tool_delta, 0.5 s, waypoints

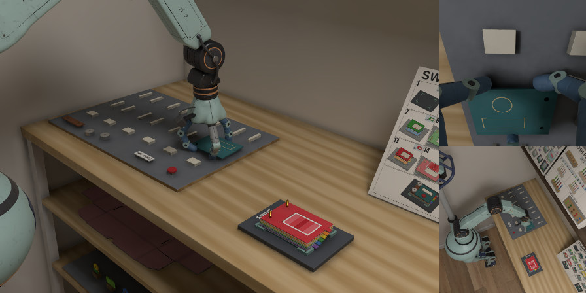R -17 564 1112, 5 100 4, -32 -2 95, 85, tips 0 -37 138, 33 17 138, -67 39 146. Base. Camera 580, 1 44 90, 100 -2 0

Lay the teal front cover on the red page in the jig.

R500499482500500501486t500501500i499501500m501499501 B500500500
